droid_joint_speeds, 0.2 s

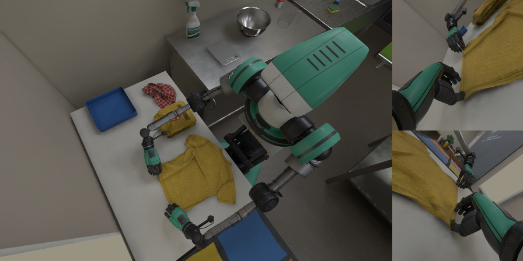R joints 48 21 -24 48 90 -74 -94, 600 -156 842, 18 34 -92, 11 93 36, 28, tips 15 26 123, 21 69 125, 4 69 125, -12 70 121, -27 71 109. L joints 60 11 -30 29 91 -70 -98, 630 87 843, 17 -34 -92, -9 93 -36, 28, tips 15 -26 124, 21 -69 125, 4 -69 125, -12 -69 122, -28 -72 109. Torso joints 291. Base. Camera 613 160 1916, -28 -34 -90, -83 55 5

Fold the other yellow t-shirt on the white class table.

[0.02, 0.00, 0.00, -0.04, 0.00, -0.01, -0.02, 0.65, -0.002, 0.071, -0.002, 0.000, 0.000, 0.000, 0.000, -0.005, 0.000, 0.000, -0.031, 0.000, 0.000, -0.026, 0.000, 0.00, 0.00, 0.00, 0.01, 0.00, 0.00, 0.01, 0.55, 0.000, 0.000, 0.000, 0.000, 0.000, 0.000, 0.000, 0.000, 0.000, 0.000, 0.000, 0.000, 0.000, 0.000, 0.000, 0.000, 0.000, 0.000, 0.00]
